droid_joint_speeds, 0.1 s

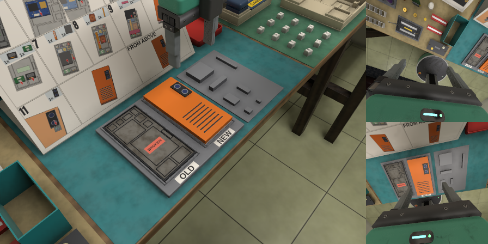R joints 101 57 -92 117 -82 94 -106, 507 -263 146, -1 0 -100, -24 -97 0, 80. L joints 102 45 -81 113 -74 103 -109, 499 183 234, 0 0 -100, 0 -100 0, 110. Torso joints 531. Camera 306 128 467, 31 -56 -77, -87 -49 1

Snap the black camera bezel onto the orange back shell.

done
